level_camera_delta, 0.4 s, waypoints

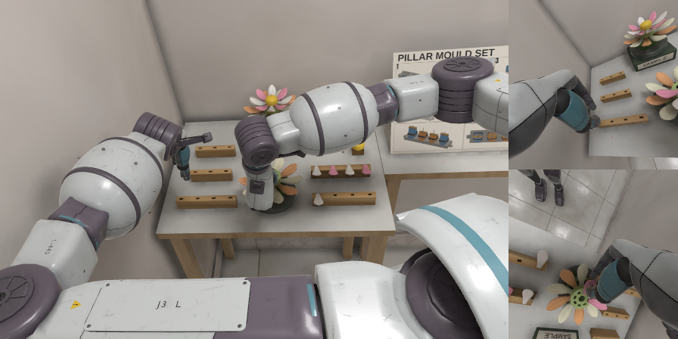R -55 820 709, 6 70 71, -27 70 -66, 7, tips 21 38 153, 24 76 155, 9 54 84. L -266 757 740, 0 100 0, 25 0 -97, 5, tips 21 -40 153, 24 -76 155, 8 -55 93. Base. Camera 928, -8 72 69, 99 11 0

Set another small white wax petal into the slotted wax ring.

R500492492499499500499t500501500i500501500m500500507 L500500501500499500499t500500500i501501500m500501499 B500499500
